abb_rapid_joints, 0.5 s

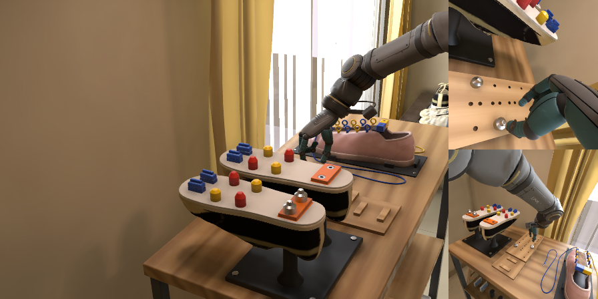R joints 29 47 10 75 36 50 -90, 582 -111 86, -1 0 -100, 71 70 0, 17, tips 12 19 104, 13 60 105, 5 36 62. Torso joints 583. Base. Camera 168 875 612, 50 -76 -42, -85 -53 -6
MoveAbsJ [29.4,47.1,9.7,75.0,36.3,49.6,-89.9], vmax, fine, tool0;
g_MoveTo 16.7;
Set_thumb [12.2,18.9,104.1];
Set_index [13.2,60.1,105.2];
Set_middle [5.1,36.2,62.0];
Set_torso [582.9];
Set_base [0.0,0.0,0.0];

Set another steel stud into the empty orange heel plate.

MoveAbsJ [30.2,53.1,10.4,71.6,36.3,48.2,-93.3], vmax, fine, tool0;
g_MoveTo 16.8;
Set_thumb [11.7,18.1,104.1];
Set_index [13.2,60.5,105.2];
Set_middle [5.1,36.3,62.2];
Set_base [0.1,0.0,0.0];
